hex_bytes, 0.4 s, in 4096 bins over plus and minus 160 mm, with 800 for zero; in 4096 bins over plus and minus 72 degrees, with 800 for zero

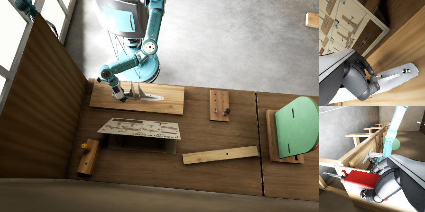R -635 1032 771, -4 72 -69, 100 -1 -8, 36, tips 16 19 125, 22 69 125, 4 70 125. L -210 1234 504, 33 92 19, -31 -9 95, 0, tips 18 -36 107, 19 -55 108, 7 -45 66. Base. Camera 1294, 1 94 33, 100 -1 0

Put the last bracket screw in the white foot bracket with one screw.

800800800800800800C8280080080080080080080080080081F80E7F2800800800FFA800800800800800800800800800800800800
